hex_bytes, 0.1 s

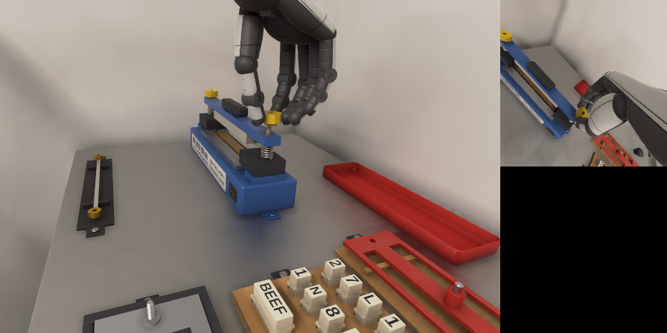R 35 101 479, -1 100 0, 77 1 63, 21, tips 21 44 176, 30 86 178, 5 88 178, -18 82 173, -39 85 155. Base. Camera 266, 2 38 93, 100 -5 0

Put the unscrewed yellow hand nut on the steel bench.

7FB8047CD800800800F40800800800800800800800800800800800800800800800800800800
